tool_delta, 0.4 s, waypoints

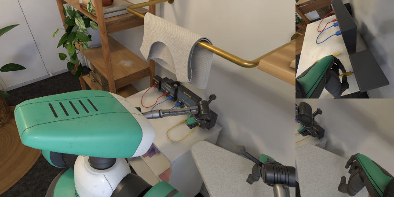R 357 666 361, -11 99 10, 67 0 74, 15, tips 17 25 106, 17 68 108, 7 43 74, -10 40 66, -21 39 59. L 269 832 728, 43 90 -3, 64 -34 -69, 1, tips 15 -34 107, 19 -55 108, 6 -45 62, -10 -43 56, -22 -42 51. Base. Camera 868, -1 65 76, 100 2 0

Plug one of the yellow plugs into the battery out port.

R500500500500500500499t500500500i499500500m500500499r500500500l501500500 L506501502500500500499t501492496i502509494m500501501r500500500l501501501 B500500500
